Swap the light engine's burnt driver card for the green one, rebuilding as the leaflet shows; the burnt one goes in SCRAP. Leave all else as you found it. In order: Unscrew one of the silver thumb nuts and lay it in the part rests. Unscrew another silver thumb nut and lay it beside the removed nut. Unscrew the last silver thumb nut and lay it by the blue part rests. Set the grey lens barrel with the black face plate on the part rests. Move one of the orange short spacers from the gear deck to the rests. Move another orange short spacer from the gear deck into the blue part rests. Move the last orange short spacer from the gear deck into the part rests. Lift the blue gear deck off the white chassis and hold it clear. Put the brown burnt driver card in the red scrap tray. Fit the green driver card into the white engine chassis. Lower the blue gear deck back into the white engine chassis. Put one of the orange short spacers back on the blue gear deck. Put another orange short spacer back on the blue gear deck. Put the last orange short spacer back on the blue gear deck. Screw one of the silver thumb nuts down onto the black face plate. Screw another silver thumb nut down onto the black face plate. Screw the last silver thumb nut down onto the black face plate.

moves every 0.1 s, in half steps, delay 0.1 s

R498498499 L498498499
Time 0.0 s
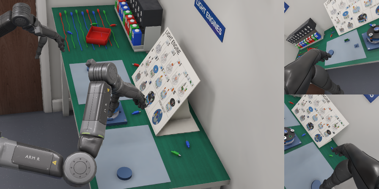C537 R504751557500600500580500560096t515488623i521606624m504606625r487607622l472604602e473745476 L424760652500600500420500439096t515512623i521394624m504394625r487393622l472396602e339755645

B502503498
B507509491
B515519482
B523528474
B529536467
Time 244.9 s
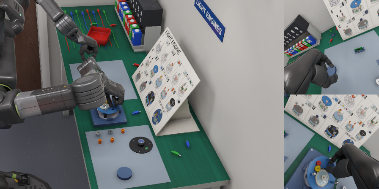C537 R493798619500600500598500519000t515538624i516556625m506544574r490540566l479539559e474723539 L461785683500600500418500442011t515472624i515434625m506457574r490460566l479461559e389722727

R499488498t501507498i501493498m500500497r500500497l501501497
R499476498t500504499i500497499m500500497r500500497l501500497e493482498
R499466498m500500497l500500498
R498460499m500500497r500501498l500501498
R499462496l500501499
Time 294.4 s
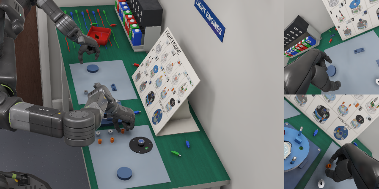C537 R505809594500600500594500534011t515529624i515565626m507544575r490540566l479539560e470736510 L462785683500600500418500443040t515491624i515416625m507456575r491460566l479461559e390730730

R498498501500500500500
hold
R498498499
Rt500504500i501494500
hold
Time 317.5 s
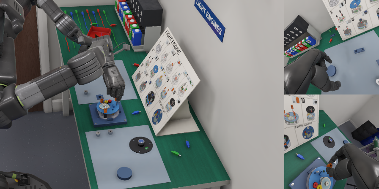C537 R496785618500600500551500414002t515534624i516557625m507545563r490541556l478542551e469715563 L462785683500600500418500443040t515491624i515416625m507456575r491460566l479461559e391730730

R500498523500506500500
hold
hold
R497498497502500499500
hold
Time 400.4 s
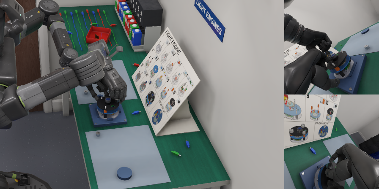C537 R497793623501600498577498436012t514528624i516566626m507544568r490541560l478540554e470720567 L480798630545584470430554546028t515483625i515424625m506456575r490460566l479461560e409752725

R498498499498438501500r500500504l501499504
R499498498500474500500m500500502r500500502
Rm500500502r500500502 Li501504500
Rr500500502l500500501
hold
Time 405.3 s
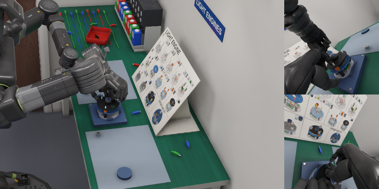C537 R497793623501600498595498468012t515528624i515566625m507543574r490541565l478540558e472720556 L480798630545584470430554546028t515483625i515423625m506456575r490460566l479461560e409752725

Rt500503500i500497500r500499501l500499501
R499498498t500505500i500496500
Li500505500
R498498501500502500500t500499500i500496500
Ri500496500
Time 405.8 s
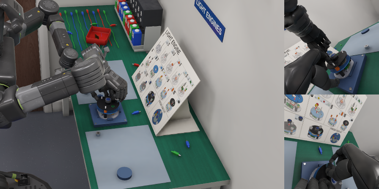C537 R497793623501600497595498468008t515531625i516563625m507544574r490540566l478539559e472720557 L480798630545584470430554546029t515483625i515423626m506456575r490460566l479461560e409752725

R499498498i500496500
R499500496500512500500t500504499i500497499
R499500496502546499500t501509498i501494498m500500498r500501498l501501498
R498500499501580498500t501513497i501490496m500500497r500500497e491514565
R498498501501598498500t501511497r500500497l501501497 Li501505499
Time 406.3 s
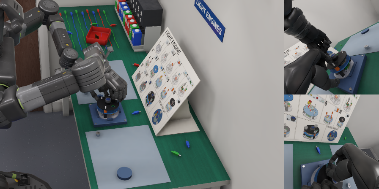C537 R497793623501600498586498450006t514532624i516560625m507544573r490540565l479539558e472720560 L480798630545584470430554546028t515483625i515423626m506456575r490460566l479461560e409752725

R498498501501602498500t502511497i502491497m500500497r500500497e497544563
R499498498501602498500m500500497r500500497l500500498e508574550
R499498496501602498500m500500497r500500497l500500498e499554548
R499500496501600498500i501490497m500500497r500500497l500500498e484518556
R499496498501594496500e475492553
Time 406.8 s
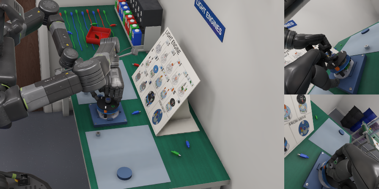C537 R497793623501600498517498401005t513533624i517560625m507544569r490540560l479540555e472732575 L480798630545584470430554546028t515483625i515423625m506456575r490460566l479461560e409752725

R498498499499576498500t504510497m500500497r500501497l500501498e471484545
R499500496500558500500e464470549
R499498498502548499500m500500497l500501498e454460552
R501496498501544498500e458474551 Li500504500
R502496499502530499500i501491497m500501498r500501499l500501499
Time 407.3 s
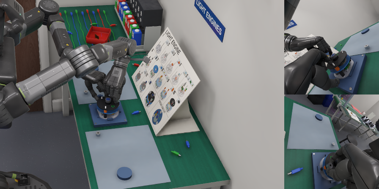C537 R496793623501600497460498408005t514532624i516560625m507544565r490541557l478541552e463726587 L480798631545584470430554546028t515483625i515423625m506456575r490460566l479461560e409752725

hold
R501498498
Rt504509498r500501499 Li501505500
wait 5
Rt502505499i501493498
R497498497500494500500t500501500i500498500
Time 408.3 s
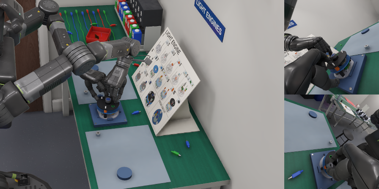C537 R497793623501600497451498413005t514534624i515562625m507545563r490542556l478542551e461725591 L480798631545584470430554546028t515483625i515423625m506456575r490460566l479461560e409752725

R496498495500462500500t500499500i500501500e498480492
R496500495499424502500t500499500i500501500e503470472
R497500497499402502500t500498500i500502500e515472456
R497498497499400502500t500498500i500503500e528484443
R498498499499398502500e535496432
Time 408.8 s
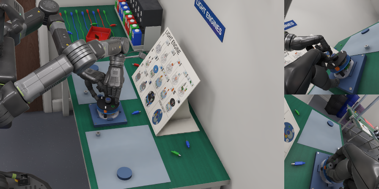C537 R497793623501600497500497400009t514531624i515564626m507545563r490542556l478542551e462720586 L480798631545584470430554546028t515483625i515423625m506456575r490460566l479461560e409752725

R499498498499400502500e539508425
R502498499499398502500e533504424
R501498498501400502500t501499500m500499505r500500503l501498502
R499496498501398502500m499500506r500499504l500499503
R498496499499406502500m499499504r500498507l500499504
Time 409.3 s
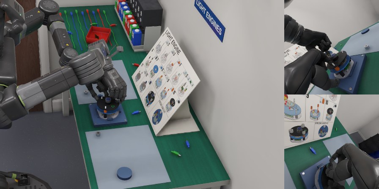C537 R497793623501600498577498436011t515529624i515566626m507544566r490542557l478541552e469719568 L480798630545584470430554546028t515483625i515423625m506456575r490460566l479461560e409752725

R498498499498438501500t500499500m500498504r500500504l500499503
R499498498500474500500m500499504r500500504l501498504
R499498498m500500505r500500502
Rm500500502l501499503
Rm500500502r500500502
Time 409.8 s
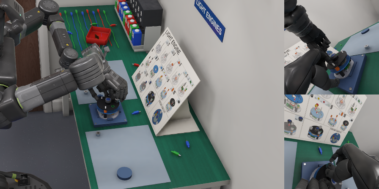C537 R497793623501600497595498468011t515528624i515566626m506543573r490541564l479539558e471717558 L480798630545584470430554546028t515483625i515423626m506456575r490460566l479461560e409752726

Rt500505500i500494500r500499502
R499500496
Ri500494500
Rt500499500i500496500
Rt501504499i501495498l500501500
Rt501509498i502491497m500500498r500500497l500501498
R498500499500522500500t501512497i502489496m500500497e494496522
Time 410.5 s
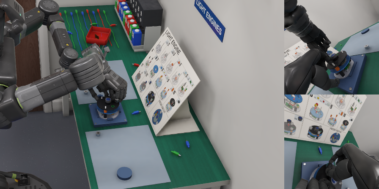C537 R497793623501600497594498467006t515531624i515560626m506543574r490540566l479539559e471717558 L480798630545584470430554546028t515483625i515423626m506456575r490460566l479461560e409752726

R498500499501558498500m500500497r500500497l501500497
R499498498501588498500t501512496i502488496m500500497r500500497l501500498
R499498498501598498500m500500497l501500498
R499498498501600498500t503511497i501488496m500500497r500500497l500500498e511570553
R498498499501600498500e516588543 Li500505499
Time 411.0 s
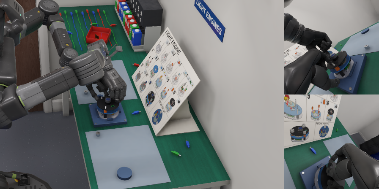C537 R497793623501600498566497425004t513533624i517560625m507543570r491540562l479539556e470720569 L480798631545584470430554546029t515483625i515423626m506456575r490460566l479461560e409752725

R499500496501600498500t505511497m500500497r499500497l500500498e502560545
R497500497501600498500e484516554
R498498499501590498500i502489497m500500497r500501498l500501498e477494550
R498500499499568498500e471482545 Li500504500
R498500499500550500500t505512497m500501498r500501499e461466548
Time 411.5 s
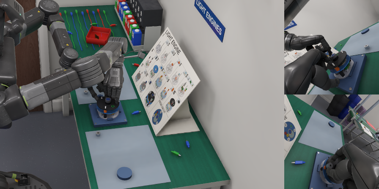C537 R497793623501600497487497401004t513532624i516559625m507543566r490540558l479540553e469731580 L480798630545584470430554546028t515483625i515423625m506456575r490460566l479461560e409752725

R499498498502546499500e454460552
R501498498502542499500t506512497m500501498r499501499l500501499e461478546 Li501504500
R504496499502528499500
hold
Rr500501499
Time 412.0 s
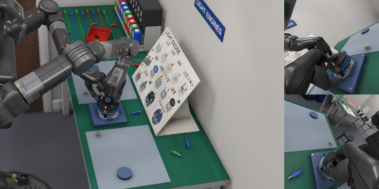C537 R497793623501600497452498412005t514533624i516560626m507545563r490541557l478541551e460724591 L480798631545584470430554546029t515483625i515423625m506456575r490460566l479461560e409752725

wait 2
Rt502505499i500494498
Rt499500500i500499500
Rt500499500i500501500 Li501504500
Rt500498500i500501500
Rt501498500i500502500
Rt501497500i500502500
Rt500497500i499504499m500499504r500499504l500500502
Ri499503499l500499503
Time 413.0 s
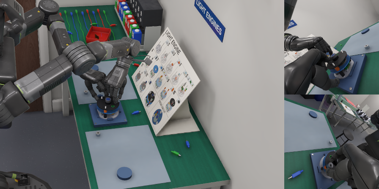C537 R497793623501600497452498412010t515530624i516564626m507545563r490542556l478541551e461725591 L480798631545584470430554546028t515483625i515423625m506456575r490460566l479461560e409752725

Ri499501499m500499508r500497505l501498506
Rt500499500r500499505
R497490497i500499500r500500504l500500503
R497476497499500498500m499501503r500501503l500500502
R496466495499494498500m499500502r500500502l500500502
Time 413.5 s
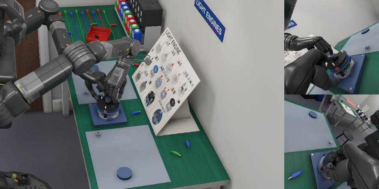C537 R497792623501600497452498412012t515528624i515566625m507543571r490540564l478540557e460724591 L480798631545584470430554546028t515483625i515423625m506456575r490460566l479461560e409752725

R496468493500480500500m500500502r500500502
R492476488501468502500m500500502e496468478
R490484478500462500500e502462468
R486490471500462500500e507462457
R485494467500460500500e509466452
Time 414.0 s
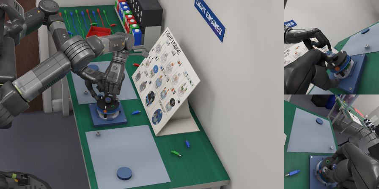C537 R495786620502600497472498404012t515528624i515566626m506543574r490540566l479540559e460717586 L480798631545584470430554546028t515483625i515423625m506456575r490460566l479461560e409752725

R483498467501460502500e513474449 Li500503500
R485498467501460502500e513478449
R484498465501460502500e514482446
R484498465500460500500e516488444
R484496465500462500500e512488447
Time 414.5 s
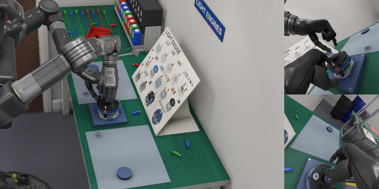C537 R492786612501600498507498400012t515528624i515566626m506543574r490540566l479540559e462709573 L480798631545584470430554546028t515483625i515423626m506456575r490460566l479461560e409752725

R485498467500462500500
R485496467500460500500
R482498466501460502500
R482498466501460502500
R484498465500460500500
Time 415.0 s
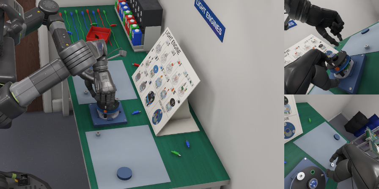C537 R488785604501600499540499408012t515528624i515566626m506543574r490540566l479540559e463705560 L480798631545584470430554546028t515483625i515423626m506456575r490460566l479461560e409752725

R485502467500460500500
R485510469499460502500e510506447
R488518472499460502500e517518448
R491524475500462500500e514518455 Li501504499
R492524477500462500500e506510461
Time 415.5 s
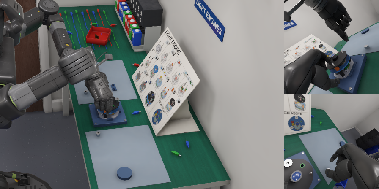C537 R485788597501600499569499428012t515528624i515566626m506543574r490540566l479540559e465704548 L480798630545584470430554546028t515483625i515423625m506456575r490460566l479461560e409752725

R490526478500460500500
R490526478500460500500
R490526480500460500500
R490528478501460502500
R490528478501460502500
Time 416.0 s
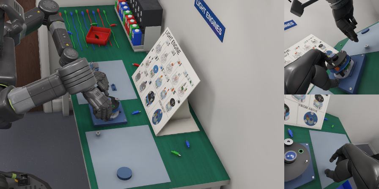C537 R482795592501600499589499455012t515528624i515566626m506543574r490540566l479540559e466707538 L480798630545584470430554546029t515483625i515423625m506456575r490460566l479461560e409752725

R490526478500462500500e500512456
R490526480500462500500e499512459 Li501504501
R489522482500466500500e501518458
R492516486500474500500e502522464
R495510491500484500500e503518474
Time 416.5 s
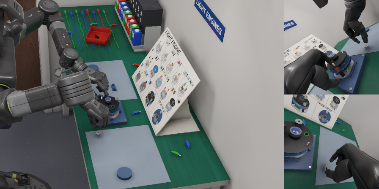C537 R480801588500600500599500486012t515528624i515566626m506543574r490540566l479540559e466710527 L480798631545584470430554546028t515483625i515423626m506456575r490460566l479461560e409752725

Li500504500
R498500499
Li500503499
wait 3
R500498500
hold
R500498500
hold
hold
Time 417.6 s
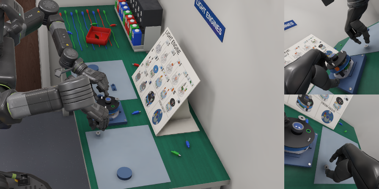C537 R480803587500600500600500490012t515528624i515566626m506543574r490540566l479540559e467713524 L480798630545584470430554546029t515483625i515423625m506456575r490460566l479461560e409752725

R499506498
R499516496502498501500e509526489
R499524496e515540487 Li501504500
R499524496e515540494
R499520498e511526503
R498516501
